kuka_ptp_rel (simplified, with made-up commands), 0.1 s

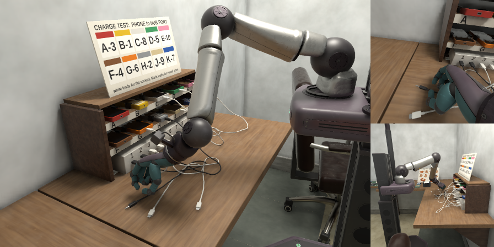R joints -15 72 44 96 50 -56 -13, 504 405 28, 17 47 -87, 94 -35 0, 7, tips 17 31 107, 18 62 108, 6 43 75, -10 41 66, -22 39 60. Torso joints 744. Base. Camera 111 922 479, 40 -84 -37, -91 -41 -5

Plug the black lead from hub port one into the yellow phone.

PTP_REL {A1 0.04, A2 -0.11, A3 0.02, A4 -0.05, A5 0.13, A6 0.10, A7 -0.15}
GRIP(6.2)
